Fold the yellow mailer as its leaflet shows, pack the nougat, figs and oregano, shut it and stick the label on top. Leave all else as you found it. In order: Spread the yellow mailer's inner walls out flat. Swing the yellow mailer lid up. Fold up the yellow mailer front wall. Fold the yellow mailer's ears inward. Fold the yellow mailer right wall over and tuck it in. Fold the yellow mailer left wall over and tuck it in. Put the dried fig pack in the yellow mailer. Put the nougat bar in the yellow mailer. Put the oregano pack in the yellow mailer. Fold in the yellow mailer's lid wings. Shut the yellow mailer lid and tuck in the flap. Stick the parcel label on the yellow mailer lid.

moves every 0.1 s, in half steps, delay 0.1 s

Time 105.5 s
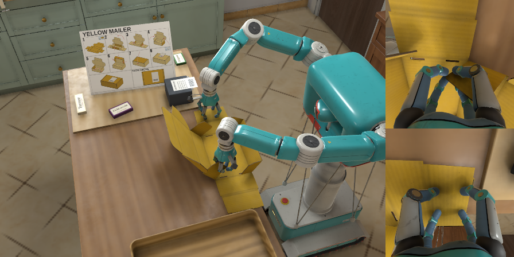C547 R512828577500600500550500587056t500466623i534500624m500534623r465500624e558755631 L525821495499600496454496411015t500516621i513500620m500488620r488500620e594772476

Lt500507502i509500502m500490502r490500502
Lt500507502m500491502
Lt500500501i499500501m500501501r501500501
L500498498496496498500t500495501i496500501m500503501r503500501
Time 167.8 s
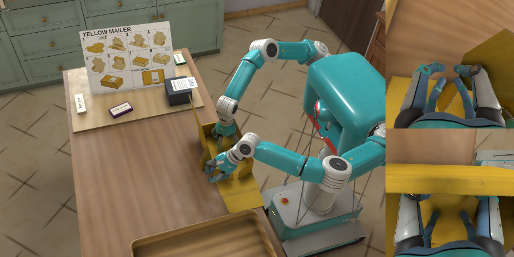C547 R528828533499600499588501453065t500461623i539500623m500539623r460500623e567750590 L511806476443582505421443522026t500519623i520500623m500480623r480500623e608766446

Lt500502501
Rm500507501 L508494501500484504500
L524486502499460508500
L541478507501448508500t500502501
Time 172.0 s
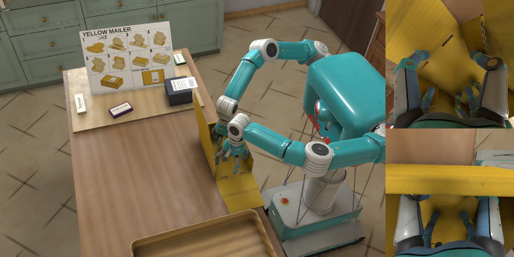C547 R528828533499600499588501453066t500461623i539500623m500539623r461500623e567750590 L531819504490599504404492474097t500555623i555500623m500444623r444500623e598768464

Ri506500501m500514501 L497498512
L497498510
L499498510t500501501
L499498508
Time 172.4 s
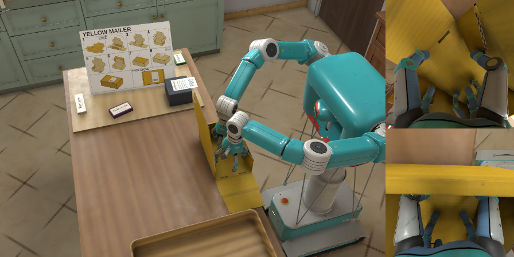C547 R528828533499600499588500453066t500461623i539500623m500539623r461500623e567750590 L530819506490599504404491474098t500556623i555500623m500444623r444500623e597768466

L498498506
L500498504m500498500
hold
L502496498
L507488480t500500499
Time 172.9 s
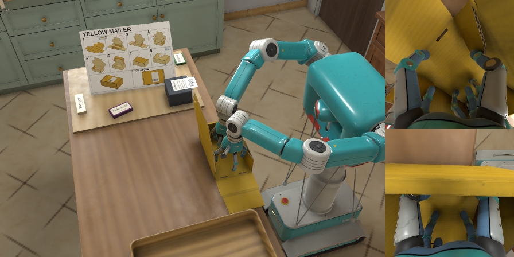C547 R528828533499600499588500453066t500461623i539500623m500539623r461500623e567750590 L530819507490599504404492474098t500556624i555500623m500445623r444500623e597768466

Ri507500501 L511474457
L515454449498498506500
L517440451497502512500
R506518502502498502500 L521442455497514516500
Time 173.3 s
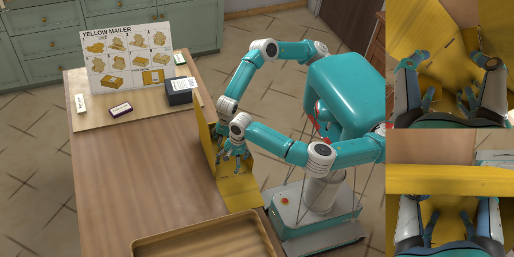C547 R528828533499600499588500453066t500461623i539500623m500540623r461500623e567750590 L532814500488599504404490473098t500555623i555500623m500444623r444500623e600765460

R508518501 L526454462497526516500
R510518503502496502500 L530468468497540516500m500501500
Rm500514501 L532478472495552518500e546490441
R512518503502496500500i507500501 L536482474493556518500
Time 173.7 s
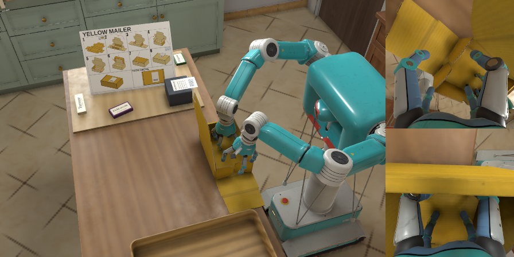C547 R528828533498600499589501454066t500461623i539500623m500540623r461500623e567749591 L538803490475597506403475498099t500556623i555500623m500443623r444500623e612760443

R514518505502494500500 L536482476491554519500
R512518505i507500501 L536482476489554521500
R512518505502496502500 L532484476489550521500
L521490485493530513500
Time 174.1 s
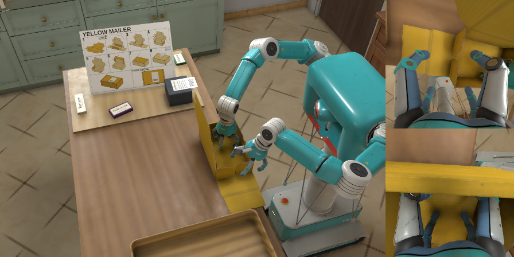C547 R529828533499600499590501456068t500461623i539500623m500542623r461500623e567748591 L546799485463592512416462539099t500556623i555500623m500444623r444500623e623760432

Rm500511501 L508494495498510504500
Ri507500501m500509501
hold
Rm500508501 L502500500500504500500t500495501i497500500m500504500r504500500
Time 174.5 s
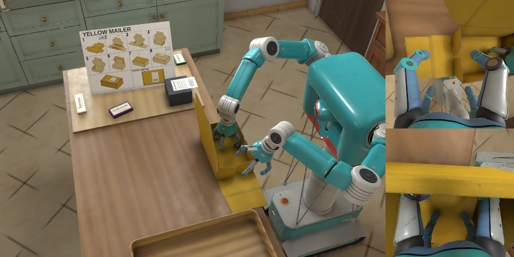C547 R529828534499600499590501457069t500461623i540500623m500543623r461500623e568748591 L547799483461591514422459547099t500556623i555500623m500444623r444500623e624760431

L514508493493530511500t500488501i489500500m500512500r512500500
Rm500507502 L525514484483556523500i489500500m500512500r512500500
Rm500506502 L533516480480564529500t500492500i489500500m500512500r512500500
Rr499500500 L533518482478566530500i488500500m500512500r512500500
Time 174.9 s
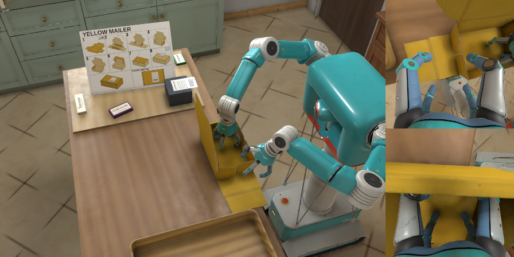C547 R529828534498600499590501457069t500461623i540500623m500543623r461500623e568748591 L550800482456588517438456565080t500546624i547500623m500453623r453500623e629763427

Ri506500501m500505502 L531518482474566532500t500497500i489500500m500510500r506500500
L531518482472564534500t500495500i495500500m500505500r505500500
Rm500504502 L531518480470562536500i496500500m500504500r504500500e568508471
Rm500503502 L531518480470560536500t500495500m500502500
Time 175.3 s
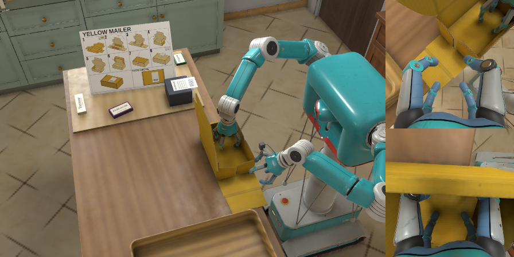C547 R529828534499600499590501457069t500461623i540500623m500543623r460500623e567748591 L557805478446580526489463592064t500542624i536500624m500464623r462500623e643767419

L533518482468558538500i499500500m500501500r501500500
Rm500503501 L531520482466554538500t500495499i493500499m500507499r506500499
Ri505500501m500502501 L527532480474540528500i499500500m500501500r501500500
L521544479485522517500t500498500
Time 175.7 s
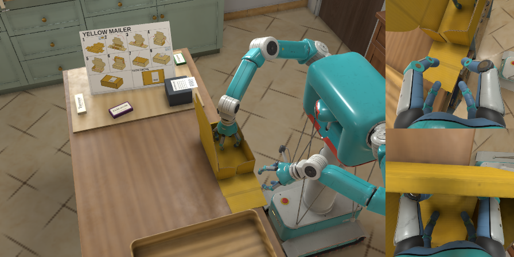C547 R529828534499600499590501457068t500461623i541500623m500542623r460500623e567748591 L565810473436569534541493591054t500535623i532500623m500468623r467500623e660769414

Ri504500501m500501501 L513552479492510507500
L507558480i502500500
L499558488500500500500m500499500
Rm500500501 L496552494
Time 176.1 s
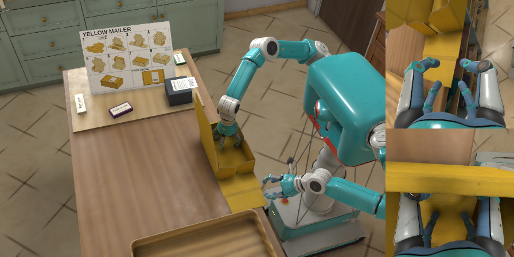C547 R529828534499600499590501457068t500461623i541500623m500542623r460500623e567748591 L567822468435567535547500588054t500534623i534500623m500467623r466500623e663773413

Ri503500501 L496530498
Rm500499501 L496508500
L488500497
Rm500498501 L476498494
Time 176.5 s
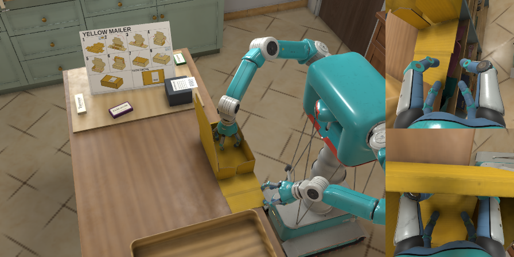C547 R530828534499600499590501457068t500461623i541500623m500542623r460500623e568748591 L566828468435567535547500588055t500534623i534500623m500466623r466500623e661776413

Ri502500501 L471498492
Rm500497501 L469498492
L471498490e476502506
Rm500496501 L473498492
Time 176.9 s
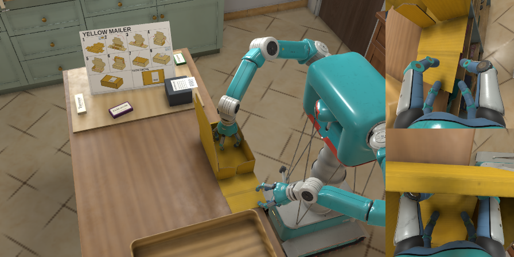C547 R530828534499600499590501457068t500461623i541500623m500542623r460500623e568748591 L559828466435567535547500588055t500534623i534500623m500466623r466500623e656777414

L484496495
Ri501500501 L494492500
Rm500495501 L496468504
L493442509
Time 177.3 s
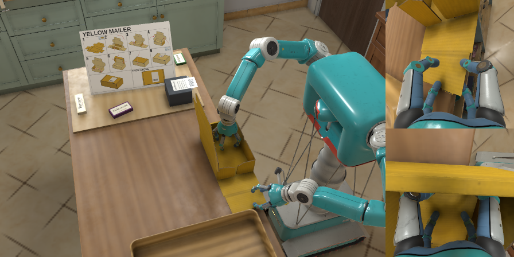C547 R530828534499600499590501457068t500461623i541500623m500542623r460500623e568748591 L557827465435567535547500588055t500534623i534500623m500466623r466500623e655777414

Rm500495501 L491432513504498498500
Ri500500501 L491430515508494495500
Rm500494501 L489432519516484493500
L487436521523474488500
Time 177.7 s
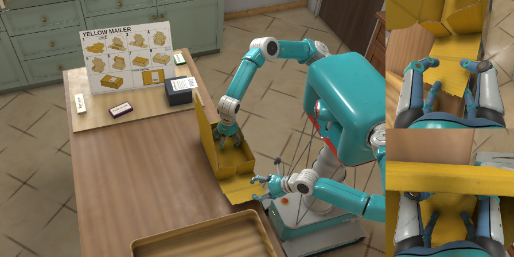C547 R530828534499600499590501457067t500461623i541500623m500541623r460500623e568748591 L555812468435567536544495590055t500534623i534500623m500466623r464500624e653772415

L487440523531462486500r503500499
Ri499500501 L488448525535452488500r507500499e483476509
Rm500493501 L488454525539442489500m500494501r512500498
L490460525545436489500m500490502r516500498
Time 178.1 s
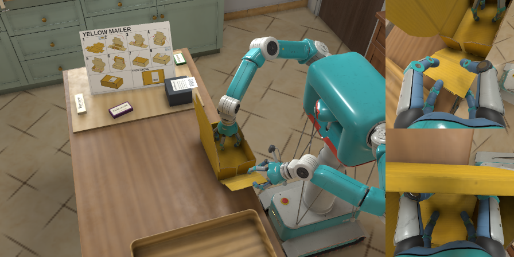C547 R530828534499600499590500457067t500461623i540500623m500541623r460500623e567748591 L552801472432566532519474595048t500534623i534500623m500473621r455500624e650768416

Rm500493500 L492468527553436488500m500486503r518500497
L492478525557436486500m500496501r510500498
Ri499500500m500492500 L494490526563438482500m500501500
L494498526569438479500r503500500
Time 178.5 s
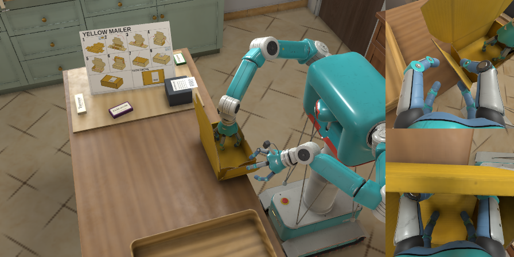C547 R530828534499600499590501457067t500461623i540500624m500541623r460500623e568748591 L550794478425563521467437571057t500534623i534500623m500463624r471500622e643768419

Rm500492500 L494502526567440480500r500500501
Rm500492500 L492504527561450480500r498500501e475506510
Rr501500500 L478504528541480483500r496500501e473506512
Rm500492500 L466504524521508489500r495500501e471514512
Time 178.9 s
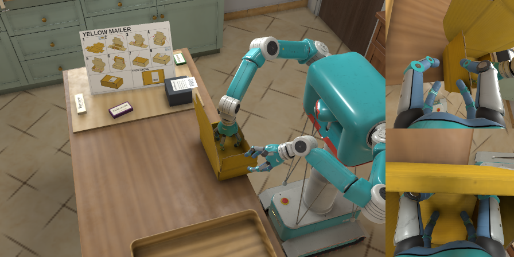C547 R530828534499600499590500457067t500461623i540500623m500541623r460500623e567748591 L549795484427564522438423518055t500534623i534500623m500465623r472500622e637770421

L475502516508512495500r494500501
Lr495500501
Ri498500501m500491500 L498498500r496500501
Lr496500500
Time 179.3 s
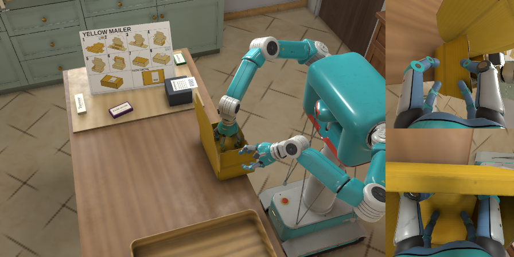C547 R530828534499600499590500457067t500461623i540500623m500541623r460500623e568748591 L545795487430565530437424517055t500534623i534500623m500465623r467500623e634771422

L496500502500502500500t500495500i495500500m500505500r504500500
L489504511502506498500t500487500i487500500m500512500r512500500
L477510522504510496500t500492500i493500500m500507500r507500500
L472514526504512494500t500495498i492500498m500508498r507500498
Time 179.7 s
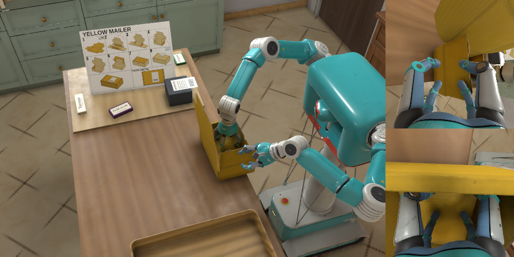C547 R530828534499600499590501457066t500461623i540500623m500540623r460500623e568748591 L543796488432565533437425519041t500526624i528500624m500472624r473500623e631772423

L472512524502512494500t500491496i487500495m500513495r513500495
Ri498500500 L475514518498512494500t500489496i483500494m500517494r516500494
L477518514494510494500i487500495m500513495r512500496
L479518513491510493500t500495498
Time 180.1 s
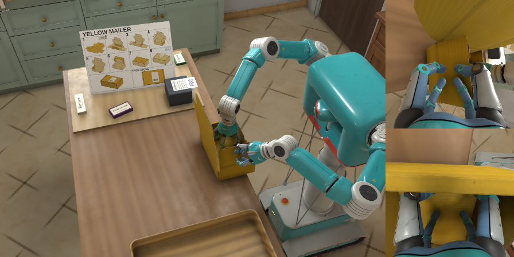C547 R530828534499600499590501457065t500461623i540500623m500539623r460500623e568748591 L538799493439568539435428525017t500516620i514500619m500486619r487500618e625775427

L481518511491508493500t500507504i510500505m500490505r488500506
Rm500494500 L486516507489504491500t500508504r484500507
L492516503485498489500m500490505r483500507
Rm500495500 L496516502483496489500r485500506
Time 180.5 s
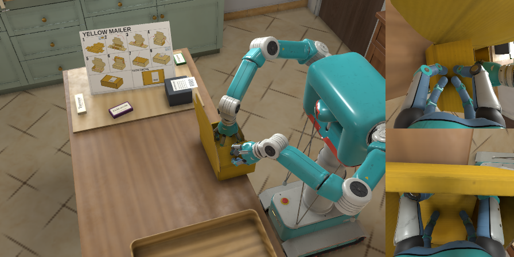C547 R530828534499600499590501457064t500461623i540500623m500538623r460500623e568748591 L535803495444574538433433532024t500519622i517500622m500482621r486500620e621774430

L498516500483498491500r487500504
Rm500496501 L500514500483498491500r488500503
Ri498500501 L500512500484496493500
Rm500497501 L500512500484494493500
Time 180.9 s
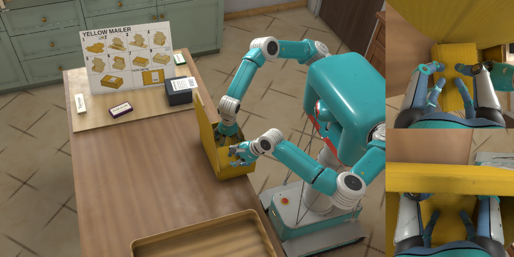C547 R530828534499600499590501457064t500461623i540500623m500538623r460500623e568748591 L534806494449582527428442538030t500522623i521500623m500479623r476500624e617772434

L502512498484496493500r494500502
L500510496490498497500m500497501r496500502
Rm500498501 L500508498496498498500r498500501
L500506498m500495502r499500501
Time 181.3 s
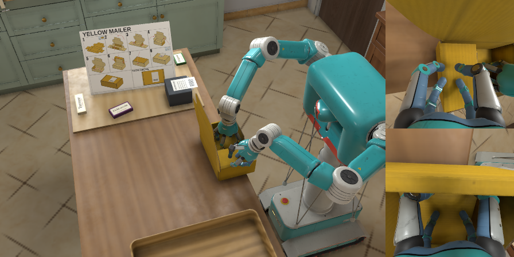C547 R530828534499600499590501457064t500461623i540500623m500538623r460500623e568748591 L535807494451586518425449542027t500522623i521500623m500482622r473500625e615770437

Rm500499501 Lm500494502r501500500
Lt500504500i505500500m500489502r497500499
L500504498496498498500t500509500i509500500m500481502r492500499
Rm500500501 L498504498492498497500m500480502r491500499
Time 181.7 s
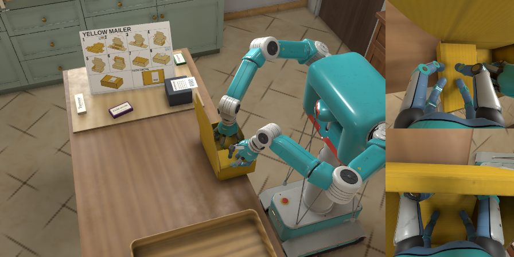C547 R530828534499600499590501457064t500461623i540500623m500538623r460500623e568748591 L535807494451586517425449542030t500524623i524500623m500480621r473500624e614769438

L498506500492498497500m500480502
Rm500501501 L500506500492496497500m500484502r493500500
L500502500490496499500m500501500
L498500500490498497500m500507500
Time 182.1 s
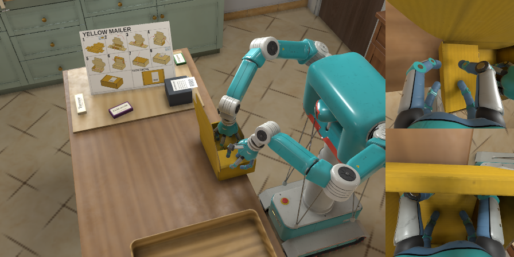C547 R530828534499600499590501457064t500461623i540500623m500538623r460500623e568748591 L534807494453588510423454543056t500531623i530500623m500461624r468500623e612768440

Rm500502501 L498500500492498497500
L500502498494498498500r496500501
Rm500503501r500500499 L500506498504500502500r497500501
L500512496516504505500m500501500r498500501
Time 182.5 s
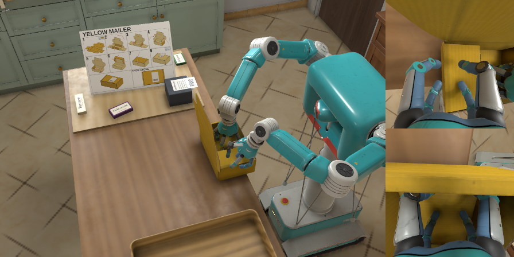C547 R530828534499600499590501457064t500461623i540500623m500538623r460500623e568748591 L534807494454589506422457545049t500531623i530500623m500468624r467500622e612767441

L500514494520504507500
Rm500504501r500500501 L500514494521504509500r498500502
L500514494521504509500r499500502
L500514494520504507500r500500501
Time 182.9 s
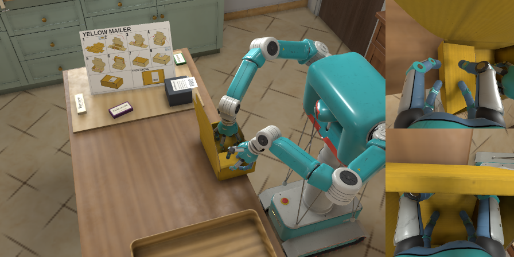C547 R530828534499600500590501457064t500461623i540500623m500538623r460500623e568748591 L534810493450584520426446540049t500531623i530500623m500469623r467500623e616773435

Rm500505501 L500514496518504507500
L498516496518504507500
L498516494518504507500r500500501
Rm500506502 L500516494516504505500
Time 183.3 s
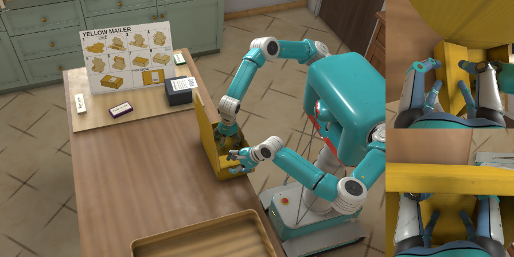C547 R530828534499600500590501457064t500461623i540500623m500538623r460500623e568748591 L534812493447577534430437533049t500531623i530500623m500469623r467500623e621779430

L500512496510502503500r502500500
hold
Rm500507502
Lr502500500
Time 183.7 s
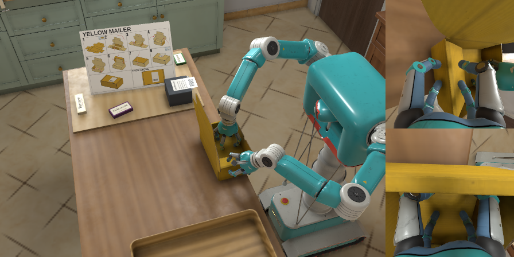C547 R530828534499600499590501457064t500461623i540500623m500538623r460500623e568748591 L534813493445573540432433530049t500531623i530500623m500469623r468500624e622781429

Lt500496500i496500500m500505500r506500500
Rm500508502 L498506498494500498500t500488500i488500500m500513500r513500500
L498506498492500497500t500488500i488500500
Rr499500500 L498506500492500497500t500488500i487500500m500515499r515500499
Rm500509502 L496506500492500499500t500489500i488500500m500503498r518500498
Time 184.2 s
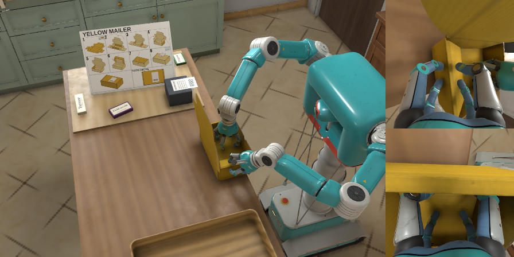C547 R530828534499600499590501457064t500461623i540500623m500538623r460500623e568748591 L535813493447576538431435533034t500520623i521500624m500473625r470500626e621780430

Rm500509501 L494506500492498499500t500495500i494500500r518500498
L494506502492498499500t500497498i494500497m500511496r513500495
Rm500510501 L494508502492500499500t500494495i489500493m500515495r517500491
R500518502i499500501r501500500 L496508500490502497500t500493495i487500493m500516495r517500491
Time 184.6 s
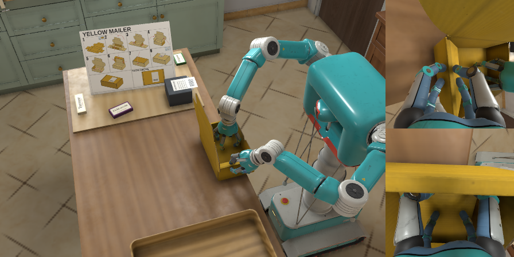C547 R530828534499600499590501457065t500461623i540500623m500538623r460500623e568748591 L535813493447578533430438536026t500516624i518500625m500476623r474500626e620778431

L496508502492500497500t500492496i486500493m500517494r518500492
Rm500511502 L496506502492500499500t500491496i486500493m500517493r518500492
L496506502492500499500t500491495i485500492m500517492r518500491
L496508502494500496500
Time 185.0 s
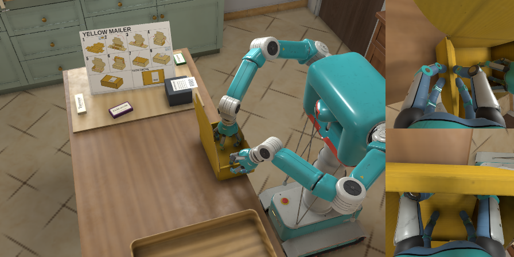C547 R530828534499600500590501457065t500461623i540500623m500538623r460500623e568748591 L535814493449581528429442540023t500516623i517500623m500480623r478500624e618776433

L496508502494500496500e493488509
Rm500512502 L498508502494500496500m500515494r514500494e493488509
L498508504494500496500e491500509
L498508504494500496500e491502509
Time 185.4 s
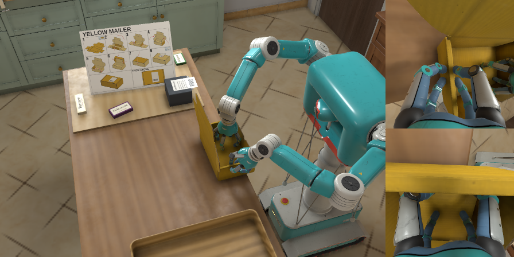C547 R530828534499600499590501457065t500461623i539500623m500539623r461500623e568748591 L534814493451584523428446543021t500515622i516500623m500481622r480500623e616774435

Rm500512501
Rm500513501
hold
hold
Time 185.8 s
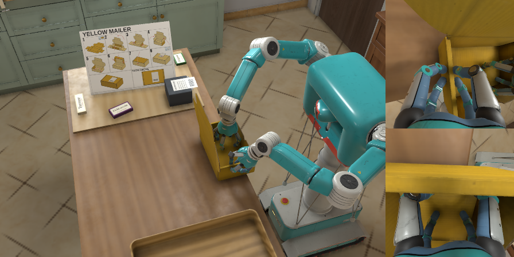C547 R530828534499600500590501457065t500461623i539500623m500539623r461500623e568748591 L534814493451585520427448545020t500515622i516500623m500482622r481500622e616774435

L498512502496498498500t500490495i483501491m501515493r514501494
Ri500500501 L498518504492496497500t500489495i482501491m501516492r515501494
Rr499500500 L498522504490494495500i483501491m501516492r514501494
L498526504489494493500i483501491m501515493r514501494
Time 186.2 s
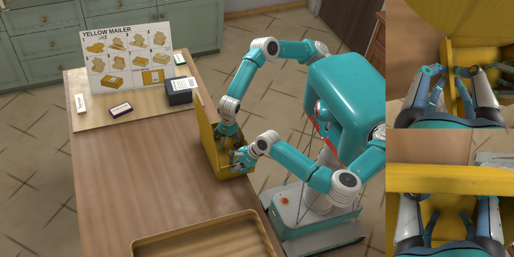C547 R530828534498600500590501457066t500461623i539500623m500540623r461500623e568748591 L534815493452586514426451545019t500515622i516500622m500483622r482500622e614772437

L498530504487494493500m500516492r516500492
L498536502487492493500
L498540502487494493500
L498546502487496493500
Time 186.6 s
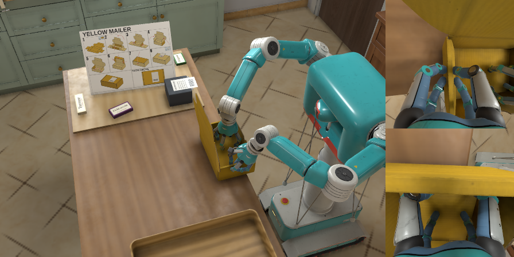C547 R530828534498600500590501457067t500461623i539500623m500541623r460500623e568748591 L534815493453588505423456546018t500514621i516500622m500483622r481500621e612771440

L500552500487496491500
Rm500511502 L500556500487498489500
Ri502500500 L500562500485498489500
Rm500510502 L502566500485498489500
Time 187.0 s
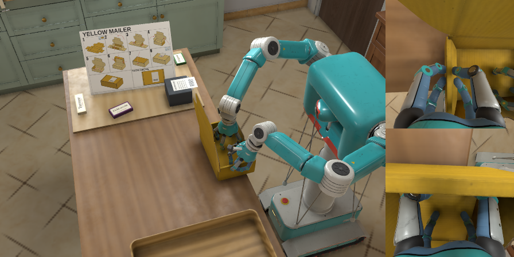C547 R530828534498600499590502457067t500461623i538500623m500541623r460500623e568749591 L534815493454589496421461547017t500513621i516500622m500482622r481500620e609769443

L502566498
Rm500509502
Ri503500501 L502564496
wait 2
Rm500508502 L500534498t500495497i485500493m500514494r514500496
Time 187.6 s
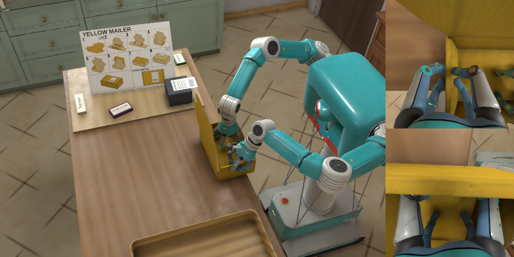C547 R530828534498600499590501457067t500461623i539500623m500541623r460500623e567749591 L534815493455589492420464548017t500513621i517500622m500482622r481500620e608768445

L498508500t500505501i498500498m500502499r502500500
Ri504500500 L498504502t500517502i513500500m500488501r489500502
L498504506498502496500t500521503i518500501m500483501r485500502
Rm500507501 L496504506t500517501i519500501m500482501r483500502
